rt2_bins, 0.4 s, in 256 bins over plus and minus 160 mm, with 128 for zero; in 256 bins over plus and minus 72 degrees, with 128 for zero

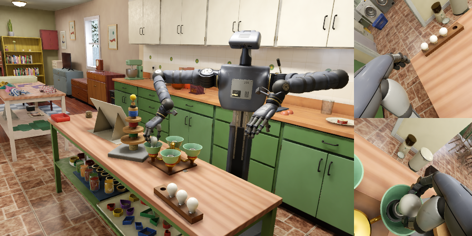R 418 -437 147, 0 0 -100, 83 -55 0, 41, tips 14 18 124, 24 74 125, 6 74 126, -10 40 60, -21 40 54. L 573 142 317, 0 0 -100, -83 56 0, 96, tips 15 22 117, 21 -116 118, 4 -117 119, -12 -117 116, -28 -112 97. Base. Camera 1722 190 663, -91 -34 -26, -36 93 3

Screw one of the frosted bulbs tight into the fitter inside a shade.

0 128 128 128 128 128 53 185 129 128 127 128 128 128 128 128 128 128 129 127 128 129 127 128 128 128 128 128 128 0 128 128 128 128 128 128 128 128 128 128 128 128 128 128 128 128 128 128
